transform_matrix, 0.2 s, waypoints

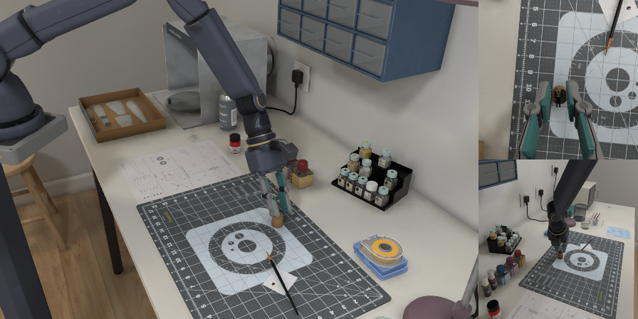R 612 155 51, 37 -29 -88, -61 -79 0, 20. Camera 764 -583 614, -27 82 -51, 95 31 -1
matrix: 0.699 -0.612 0.369 0.612 -0.541 -0.791 -0.287 0.155 0.467 0.001 -0.884 0.051; gripper: 0.020

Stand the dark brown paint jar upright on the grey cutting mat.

matrix: 0.699 -0.612 0.370 0.611 -0.541 -0.791 -0.286 0.155 0.468 0.000 -0.884 0.059
